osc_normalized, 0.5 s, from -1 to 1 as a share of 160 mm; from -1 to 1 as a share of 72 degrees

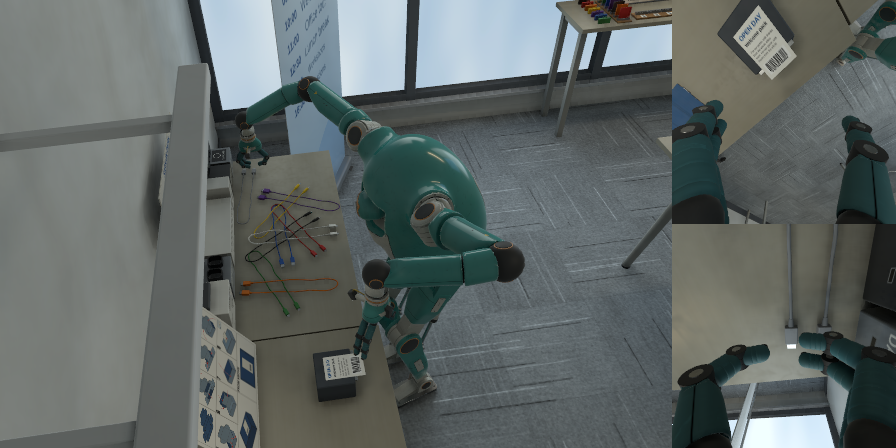R 362 -688 790, -5 -6 -100, 93 -36 -2, 28, tips 0 -23 129, 12 22 131, -12 22 131. L 331 422 995, 1 1 -100, -86 -51 -1, 126, tips 0 75 145, 12 -74 147, -12 -74 147. Base. Camera 741 1295 2312, -25 -68 -69, -92 38 -5

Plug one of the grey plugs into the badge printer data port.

[0.112, 0.158, -0.240, 0.000, 0.000, 0.000, 0.65, 0.000, 0.011, -0.005, 0.000, -0.019, -0.010, 0.000, -0.019, -0.010, 0.000, 0.000, 0.000, 0.000, 0.000, 0.000, -1.00, 0.000, 0.000, 0.000, 0.000, 0.000, 0.000, 0.000, 0.000, 0.000, 0.000, 0.000, 0.000]
